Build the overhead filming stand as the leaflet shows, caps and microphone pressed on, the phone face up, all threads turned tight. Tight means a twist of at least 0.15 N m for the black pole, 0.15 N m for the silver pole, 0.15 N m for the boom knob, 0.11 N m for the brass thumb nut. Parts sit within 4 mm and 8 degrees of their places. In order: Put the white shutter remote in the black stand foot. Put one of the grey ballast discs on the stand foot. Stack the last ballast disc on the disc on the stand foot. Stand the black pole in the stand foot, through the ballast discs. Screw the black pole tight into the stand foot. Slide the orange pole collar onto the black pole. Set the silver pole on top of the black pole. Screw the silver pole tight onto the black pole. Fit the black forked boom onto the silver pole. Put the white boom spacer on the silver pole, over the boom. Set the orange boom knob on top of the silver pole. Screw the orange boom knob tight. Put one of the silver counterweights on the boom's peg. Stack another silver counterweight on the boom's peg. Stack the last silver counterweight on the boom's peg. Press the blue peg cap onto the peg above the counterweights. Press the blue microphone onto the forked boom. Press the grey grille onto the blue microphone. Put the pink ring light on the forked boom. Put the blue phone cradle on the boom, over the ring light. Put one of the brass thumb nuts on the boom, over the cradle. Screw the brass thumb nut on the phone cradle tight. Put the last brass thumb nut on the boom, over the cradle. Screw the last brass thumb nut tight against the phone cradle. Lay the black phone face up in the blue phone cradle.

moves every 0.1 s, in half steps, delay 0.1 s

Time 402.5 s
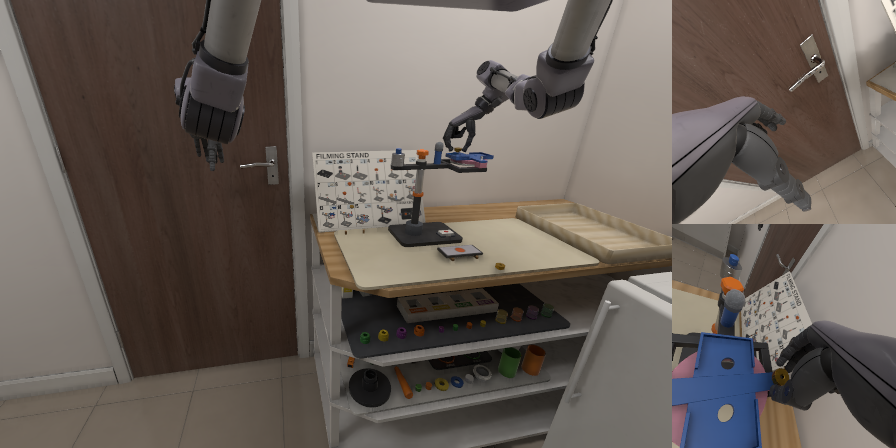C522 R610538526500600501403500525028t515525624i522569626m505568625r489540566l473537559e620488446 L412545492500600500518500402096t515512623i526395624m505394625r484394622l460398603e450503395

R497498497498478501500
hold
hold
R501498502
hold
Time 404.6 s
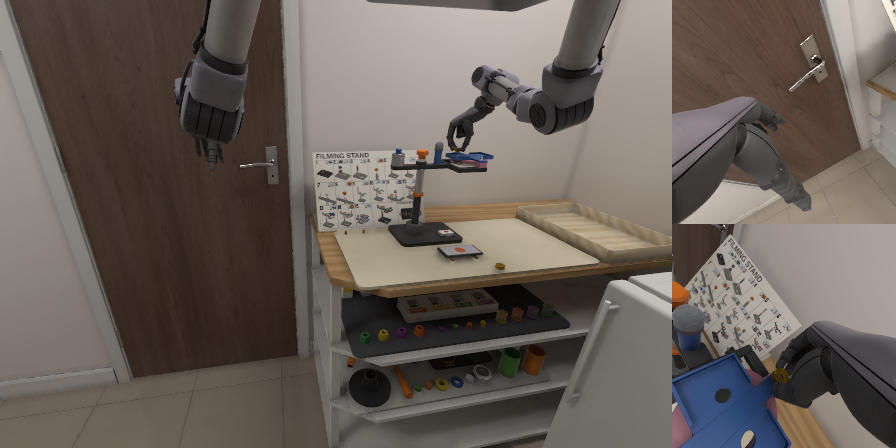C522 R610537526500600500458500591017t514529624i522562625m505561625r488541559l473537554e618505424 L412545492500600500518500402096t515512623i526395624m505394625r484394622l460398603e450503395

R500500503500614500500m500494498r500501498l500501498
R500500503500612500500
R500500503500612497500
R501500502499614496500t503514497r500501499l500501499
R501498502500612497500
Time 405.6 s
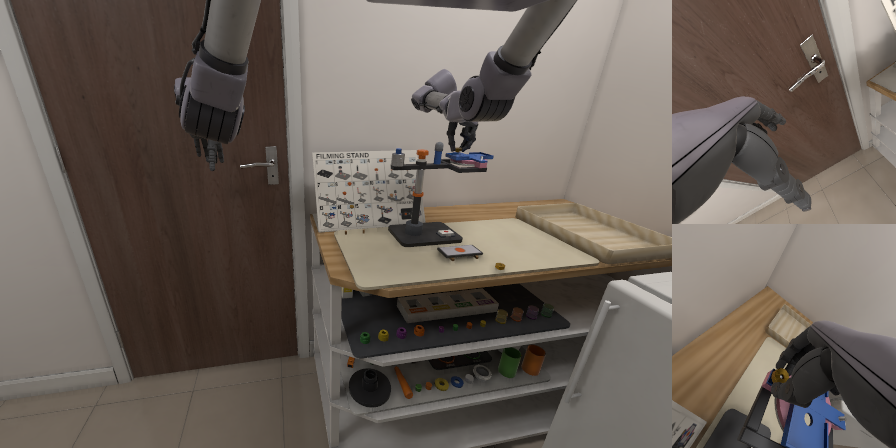C522 R611538526499600501600501509017t514529624i522562625m505561625r488543556l472539551e587496442 L412545492500600500518500402096t515512623i526395624m505394625r484394622l460398603e450503395

hold
hold
hold
Rt502507498i500497499m500497499
R500500500500492500500t500499500i500499500m500499500
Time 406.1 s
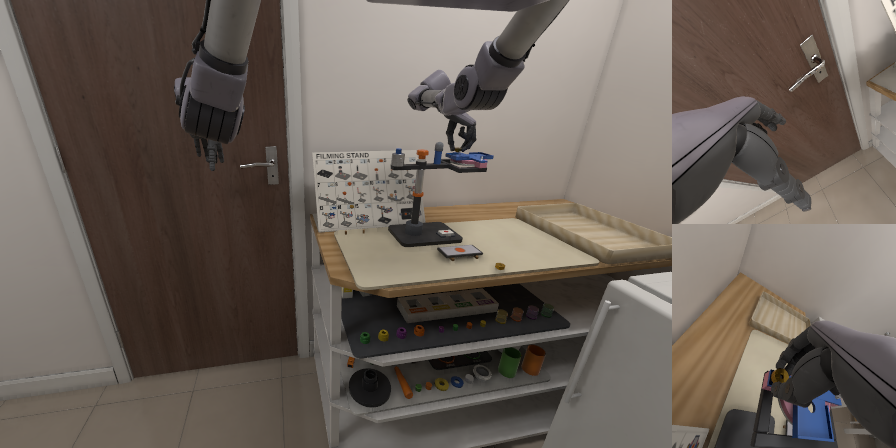C522 R611538526500600500600500492018t514529624i522562625m505561625r488543556l472539551e586492446 L412545492500600500518500402096t515512623i526395624m505394625r484394622l460398603e450503395

R501500502500462500500i500501500m500501500
R498500501500428500500
R498500501500402500500t500500499i500501500m500501500
R499500498500394500500t500499500i500501500m500501500
R499500498500388500500t500496500i500504500m500504500
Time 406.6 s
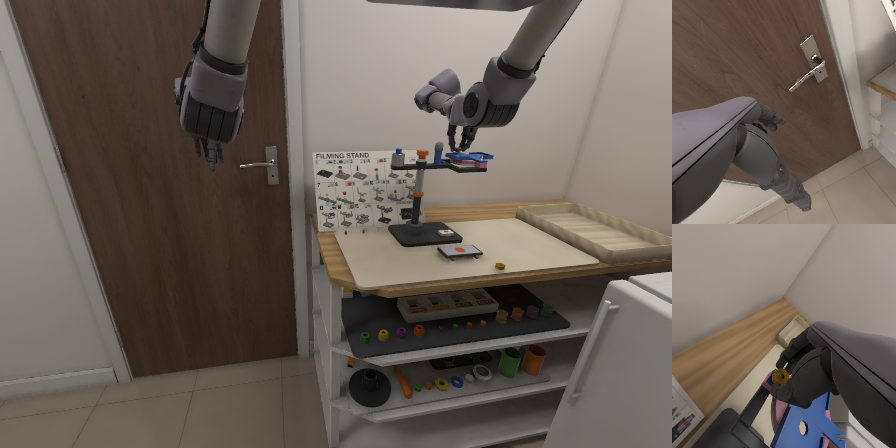C522 R610537526500600500589500546021t514527624i522563625m505563626r488543556l472539551e589501436 L412545492500600500518500402096t515512623i526395624m505394625r484394622l460398603e450503395

R499500498500388500500i500503500m500504499
R500500500500388500500t500498500r500500501l500500501
R500500500501390502500i500501500m500502500r500499505l500499504
R500500500501390502500t501501500i500501500r500497506l501498505
R500500497500388503500r500497507l500498505
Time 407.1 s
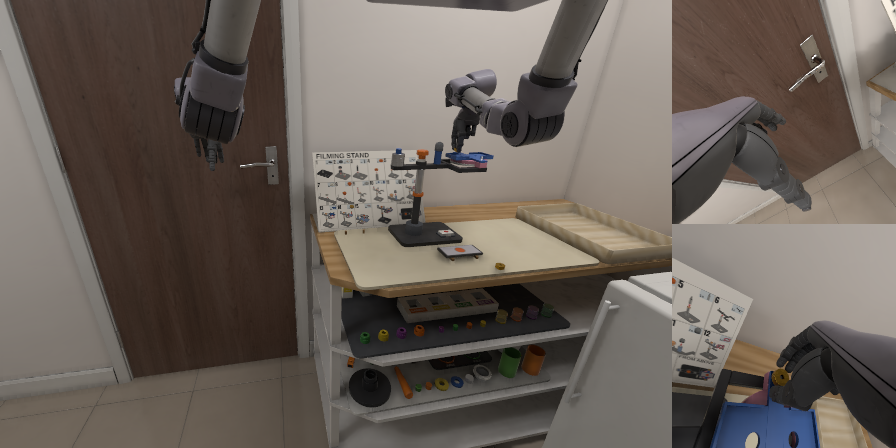C522 R610538526501600500496500600028t514524624i522567625m505568625r488541560l473538554e611508423 L412545492500600500518500402096t515512623i526395624m505394625r484394622l460398603e450503395

R499500498500388503500i500501500r500499505l500499504
R502500499498388501500t500501500r500500504l500500503
R502498499498388501500
R502498499497388503500
R503498500497396503500l500500501
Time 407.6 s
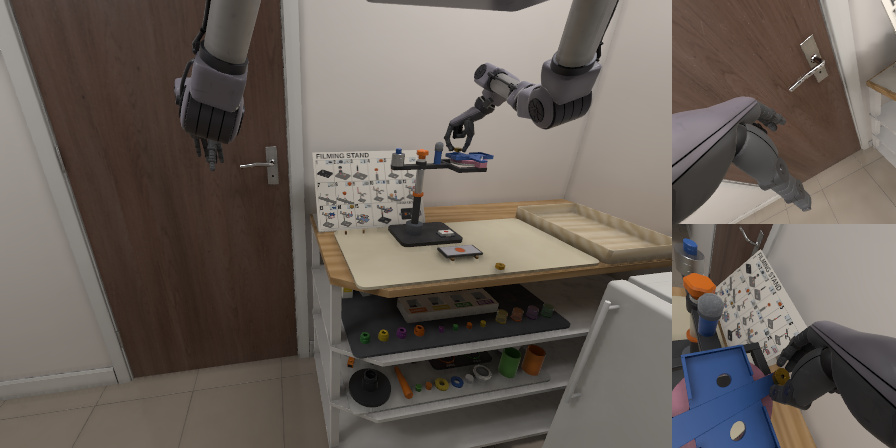C522 R610538526502600501419501559028t515525624i522568625m505568625r489540565l473537559e623499432 L412545492500600500518500402096t515512623i526395624m505394625r484394622l460398603e450503395

R502498499497406503500
R499498498500442503500
R499498498498478501500
hold
hold
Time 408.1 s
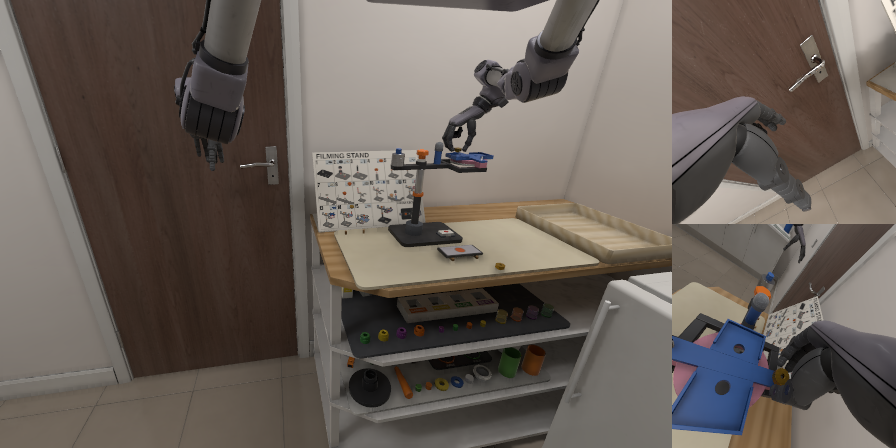C522 R610537525500600500400500507028t515525624i522568625m505568625r489540566l473537560e619486449 L412545492500600500518500402096t515512623i526395624m505394625r484394622l460398603e450503395

Rt500502500m500498500
Rt500505500i500497500m500495500
Rt500505500
Rt500505500i500497500m500495500
Rt500499500i500497501m500495500
Rt500499500i500497501m500500499
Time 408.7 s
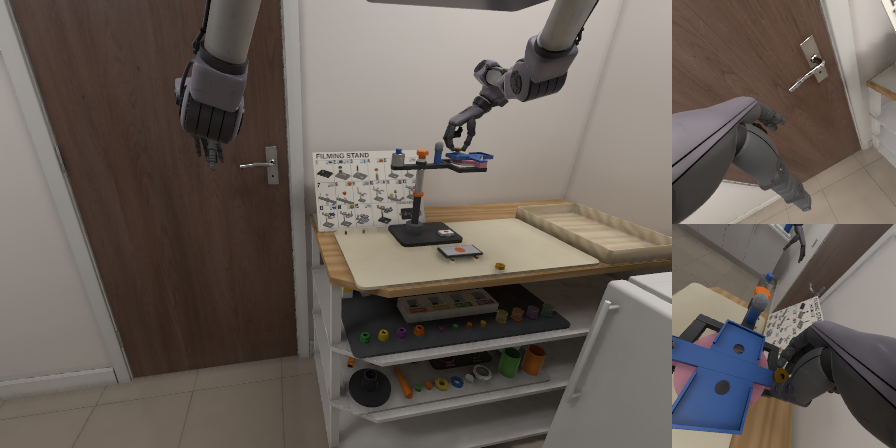C522 R610537525500600500400500508021t515528625i522565625m505564625r489540566l473537560e619486449 L412545492500600500518500402096t515512623i526395624m505394625r484394622l460398603e450503395

Ri500496500m500500499
Ri499494500
R500500500t500503499i500498499
Rt501508498i500496498m500497499l500500499
Rt501513497i500494498m500495499r500500497l500500497
R500500500t501514496i499493498m500494498
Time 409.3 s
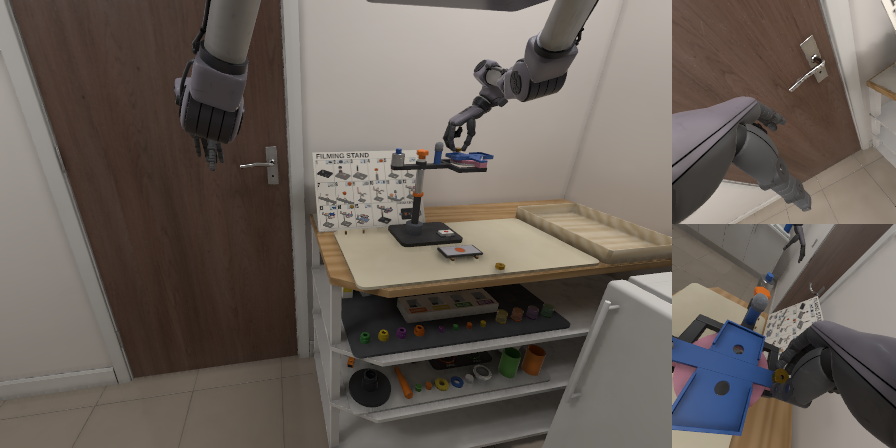C522 R610537525500600500400500508019t515528624i522562625m505563625r489540566l473537559e619486449 L412545492500600500518500402096t515512623i526395624m505394625r484394622l460398603e450503395

R500500500500506500500t501511497m500496498r500500497
R500500500500538500500r500500497l500500498
R498500501500574500500t501510498m500496499l500500498
R498500501500598500500m500497499r500500497l500500498
R498500501503610500500t502511497m500496499r500501497l500500498
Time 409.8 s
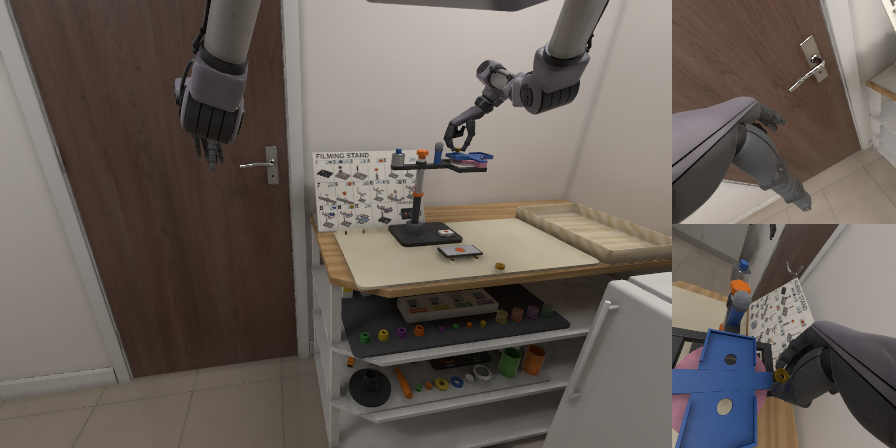C522 R610537525501600499409501542018t514529624i522562626m505562625r489540561l473537555e622492441 L412545492500600500518500402096t515512623i526395624m505394625r484394622l460398603e450503395

R498500501503612500500t502513496i499492497m500495498l500501498
R498500501501610502500t502514496m500494498r500501497l500501498
R500500503500610500500r500501498l500501498
R500500503500612500500
R500500503502612499500r500501499l500501499
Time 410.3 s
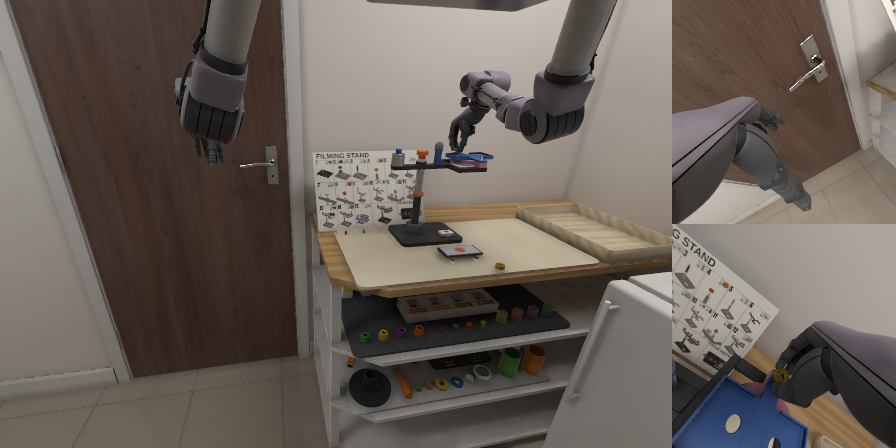C522 R610537526499600500499500600017t514529624i522561625m505562625r488542557l473538552e611508423 L412545492500600500518500402096t515512623i526395624m505394625r484394622l460398603e450503395

R501500502500612497500
R501500502499612498500
R501500502499614498500r500501500l500501499
R501500502497612497500
R500500500497610497500
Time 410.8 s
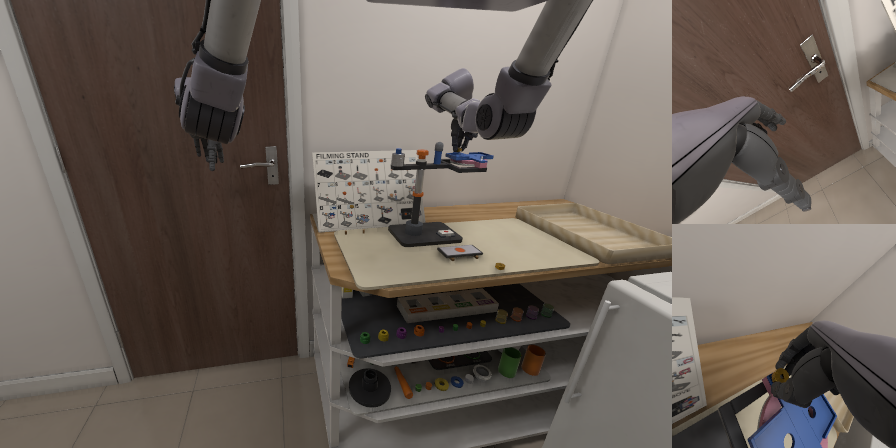C522 R610538526499600501584500554017t514529624i522561625m505562625r488543556l472540551e591504432 L412545492500600500518500402096t515512623i526395624m505394625r484394622l460398603e450503395

R500500500499606498500
R500500500499592498500
R500498500497558500500
hold
R502500499500504500500t503512497i499493498m500495498
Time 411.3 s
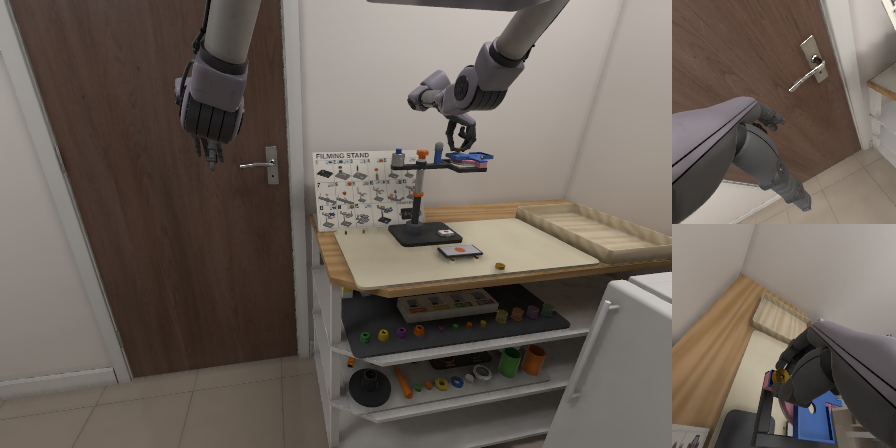C522 R611538526500600500600500492017t514529624i522561625m505562625r488543556l472540551e586492446 L412545492500600500518500402096t515512623i526395624m505394625r484394622l460398603e450503395

Rt503510498i500494499m500496498
hold
R500498500t502508498i500496499m500497499
Rt500503499i500499499m500499500
R498500501498492501500t499500499i500500499m500501500
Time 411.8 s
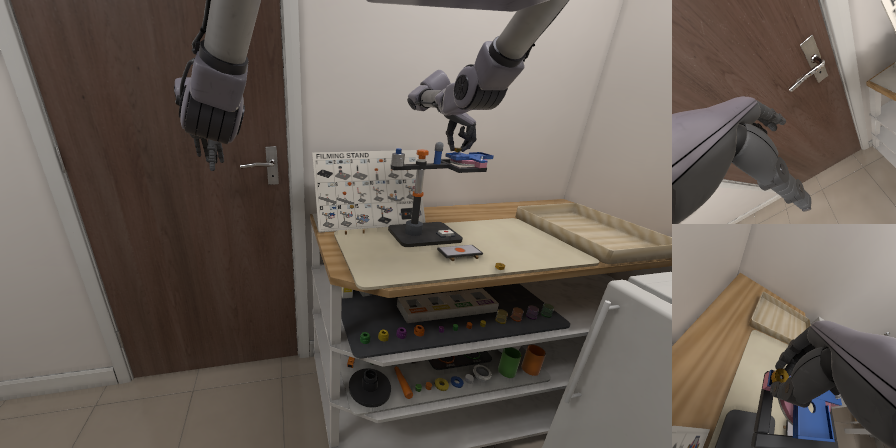C522 R611537526500600501600500492018t515529625i522562626m505562625r488543556l472540551e586492446 L412545492500600500518500402096t515512623i526395624m505394625r484394622l460398603e450503395

R498500501498460501500t499500500i500501500
R498500501500426500500t500499500m500501500
R499502498500404500500t500499500i500501500m500501500
R499502498500394500500t500497500i500503500m500503500
R499500498502388499500t500496500i500504500m500504500
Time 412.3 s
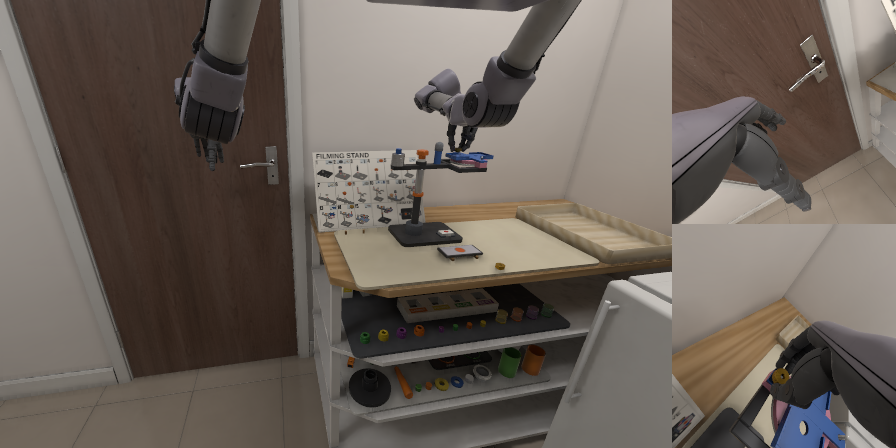C522 R610538526500600499583501555023t515527624i522564625m505565625r488543556l472540551e591504432 L412545492500600500518500402096t515512623i526395624m505394625r484394622l460398603e450503395

R499500498502388499500t500498500r500499501l500500501
R500500500500386500500i500503500r500498505l500499504
R500498500500388503500r500499505l501497505
R500498500500386503500r500499505l501498506
R500500497500390503500t500501500r500499505l500499505
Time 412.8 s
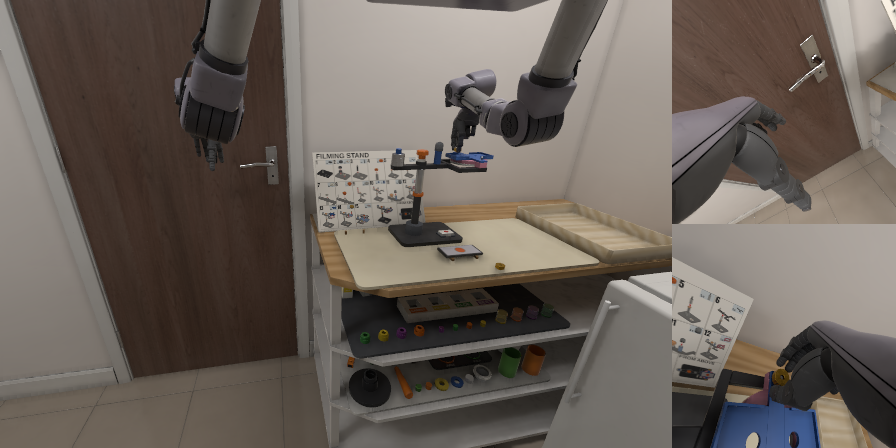C522 R610538526501600500497500600029t515525624i522568626m505568625r488542561l473537556e610508423 L412545492500600500518500402096t515512623i526395624m505394625r484394622l460398603e450503395

R502500499500388503500r500499504
R502500499500386503500r500499503l500500502
R502498499500388503500
R502498499498388501500r500500501
R503498500498396501500r500500501
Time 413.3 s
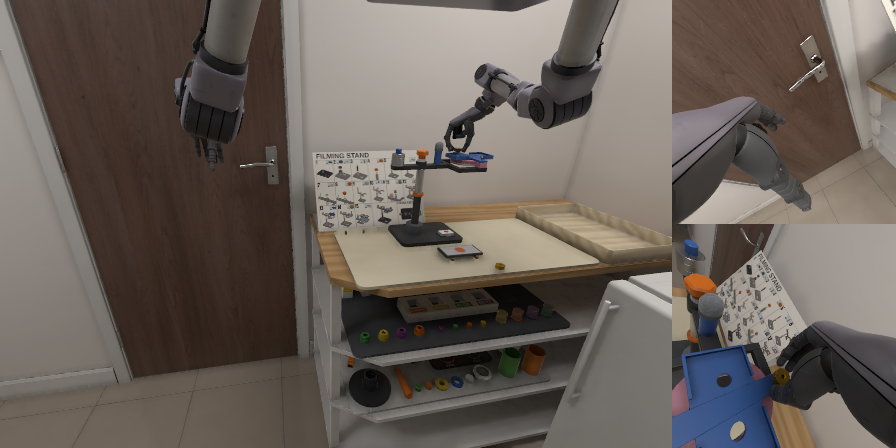C522 R610538525501600501413501550028t515525624i522569626m505568625r489540565l473537559e623496436 L412545492500600500518500402096t515512623i526395624m505394625r484394622l460398603e450503395

R500498500497408503500
R499498498497444503500
R499498498498478501500
hold
hold
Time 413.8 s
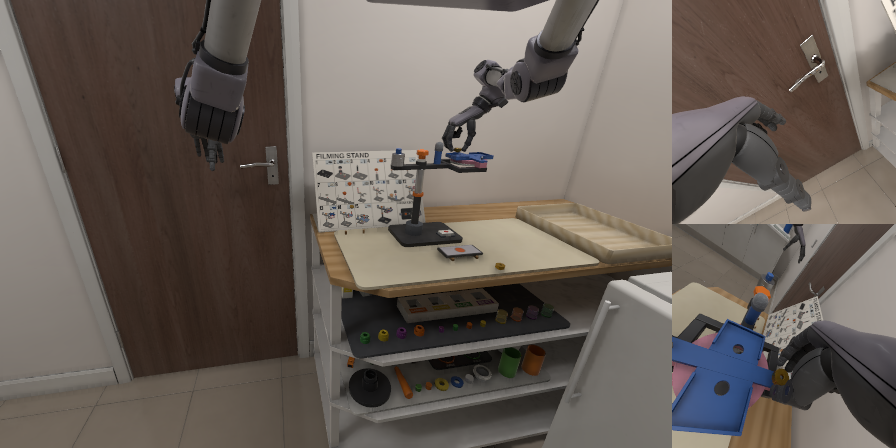C522 R610538525500600500400500508028t515525624i522569626m505568625r489540566l473537559e619486448 L412545492500600500518500402096t515512623i526395624m505394625r484394622l460398603e450503395

Rt500502500i500497500m500498500
Rt500505500i499494500m500495500
hold
Rt500502500i499494500m500495500
Rt500499500i499494500m500495500
